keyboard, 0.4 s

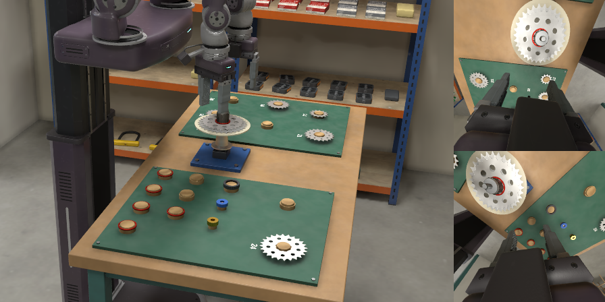R -9 593 1545, 1 100 0, 70 -1 -71, 57. L 53 595 1737, 0 100 -1, -95 1 30, 80. Base. Camera 793, 2 42 91, 100 -4 0

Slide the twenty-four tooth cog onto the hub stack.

B 13 -112 -1.7
